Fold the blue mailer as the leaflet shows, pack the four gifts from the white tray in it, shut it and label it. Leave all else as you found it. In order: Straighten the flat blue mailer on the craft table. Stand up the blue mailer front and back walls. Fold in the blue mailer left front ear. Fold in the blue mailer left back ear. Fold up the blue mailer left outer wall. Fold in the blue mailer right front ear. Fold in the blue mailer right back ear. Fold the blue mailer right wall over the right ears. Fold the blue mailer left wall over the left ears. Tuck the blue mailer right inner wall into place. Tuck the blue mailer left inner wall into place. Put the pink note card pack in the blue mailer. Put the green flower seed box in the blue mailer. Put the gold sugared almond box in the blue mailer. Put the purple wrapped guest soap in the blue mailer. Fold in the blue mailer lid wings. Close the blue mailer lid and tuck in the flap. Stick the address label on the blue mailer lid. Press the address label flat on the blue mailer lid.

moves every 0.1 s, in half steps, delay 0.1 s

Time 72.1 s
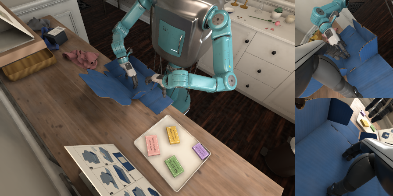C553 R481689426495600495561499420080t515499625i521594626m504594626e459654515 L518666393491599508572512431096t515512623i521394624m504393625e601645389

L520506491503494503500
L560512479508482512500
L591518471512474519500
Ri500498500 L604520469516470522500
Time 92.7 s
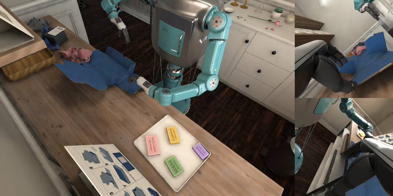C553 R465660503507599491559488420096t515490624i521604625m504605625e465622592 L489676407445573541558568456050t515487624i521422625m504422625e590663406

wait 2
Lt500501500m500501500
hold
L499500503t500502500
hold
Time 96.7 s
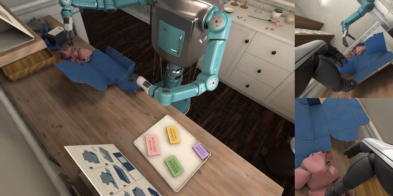C553 R383658493500600500502500400096t515490624i521604625m504604625e440624550 L489676408445573541559568456046t515484624i521423625m504422625e590663406

hold
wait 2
R500498500
R501498502
hold
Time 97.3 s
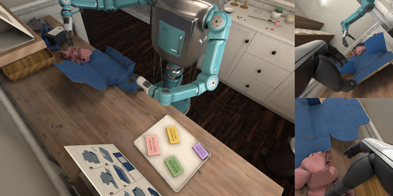C553 R383658493500600500502500400096t515490624i521604625m504604625e440624550 L489676408445573541559568456046t515484624i521423625m504422625e590663406

hold
hold
R506530494500512500500 L506510486501510502500t500504500i500496500m500496500
R514558485500522500500 L512520473503518503500t500503500i500497500m500497500
R517572482500528500500 L506530479503516503500
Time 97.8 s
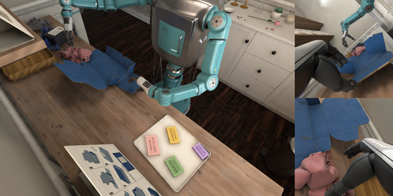C553 R384662492500600500496500400096t515490624i521604625m504604625e442628552 L490677406447573543556569454050t515486624i521421625m504420625e587661405

R516568484500526500500 L497534497503508503500
R510558493500518500500 L484524516
R503548497 L474510523t500498500i500501500
R499542498499504503500 L469502527t500499500m500501500
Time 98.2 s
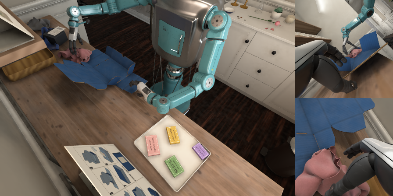C553 R387675489500600500481500402096t515490624i521604625m504604625e445633555 L488682406448571548552571452052t515487624i521420625m504419625e582661406

R500542500 L471498526t500497500i500503500m500503500
R500540500500502500500 L481482519501500502500t500496500i500505500m500505500
R500536500500502500500t500505501i500494501m500497500 L492466509503500503500t500493499m500502499
R500524500500502500500t500506501m500495500 L495460504506500505500t500499500i500502500m500502500
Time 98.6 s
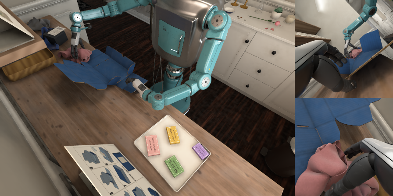C553 R386684489500600500479500402096t515490624i521603625m504604625e446636555 L483680411447570548552571452045t515483624i521424626m504423625e580662407

Rt500508501i500493501m500493500 L492464507506500506500t500495500i500506500m500506500
Ri500495500m500489500 L488470510506500506500t500491500i500511500m500511500
Ri500496500m500495500 L489478512506500506500t500489500i500512500m500512500
Rt500503500i500496500m500495500 L492486507504500505500t500491500i500506500m500505500
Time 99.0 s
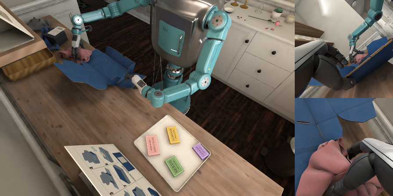C553 R386686489500600500478500402081t516498625i521595626m504594625e447637555 L481673413445566551549575456029t515476624i521432626m504431625e579662408

Ri500497500 Lt500497500i500503500m500505500
Lt500499500i500502500m499500500
Rt500505500i500496500m500496500 L500500500t500494498i500506498m500503499
Rt499509500i500496500m500495500 Lt501484495i500513496m500506498
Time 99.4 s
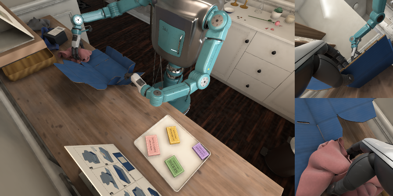C553 R386686489500600500478500402076t516501625i521591626m504592625e447637555 L480671413444564552547576456018t515471624i521438626m504436625e578662408

Ri500496500m500495500 Lt502474490i499518493m500509496
Rt500502499i500496500m500495500 Lt503475489i499516493m500509496
Rt500501499i500496500 Li499514494m500507498
Rt500504500i500496500 Li500516493
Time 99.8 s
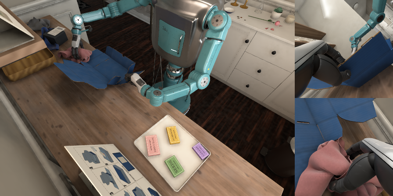C553 R386686489500600500478500402063t515508625i521586626m504585625e447637555 L480671413444564552547576456000t516458621i520446623m504445622e578662408

Rt501518499i500488499m500493499 Lt503481492i500517493
Rt502525497i500483499m500490499 Lt502480491i498518492m501506498
Rt502524496i500483498m500489499 Lt501478490
Rt501520495i500485497m500488498
